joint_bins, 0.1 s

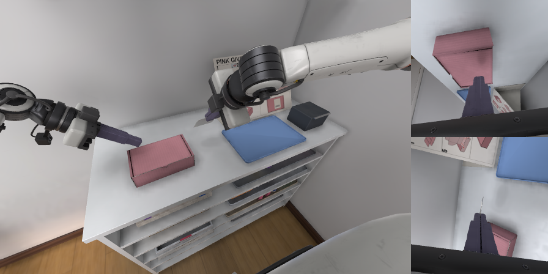R joints 127 52 -118 128 -113 65 -11, 519 -197 172, 67 3 -74, -74 -5 -67, 0. L joints 88 37 -87 80 -57 61 -53, 554 41 115, 4 -71 -71, 100 5 0, 0. Torso joints 275. Base. Head -22 42. Camera 147 -31 451, 69 -28 -67, -37 -93 0

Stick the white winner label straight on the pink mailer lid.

122 109 134 121 127 132 141 1 128 128 128 128 128 128 128 0 128 128 128 128 128 128
